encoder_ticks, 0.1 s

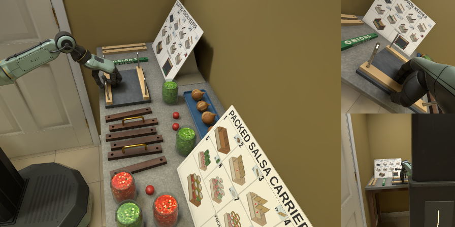R joints -22 -7 111 -10 -69 17, 507 158 39, 0 1 -100, 100 10 0, 36, tips 19 29 149, 31 84 150, 8 83 150, -13 48 80. Torso joints 770. Base. Camera 651 -786 711, 12 72 -68, 99 -14 2
1795,1974,3316,1929,1261,2245,36,19,29,149,31,84,150,8,83,150,-13,48,80,770,0,0,2048

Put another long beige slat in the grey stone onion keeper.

1795,1973,3312,1929,1266,2247,35,19,29,149,31,83,150,8,84,150,-13,48,79,778,0,0,2048
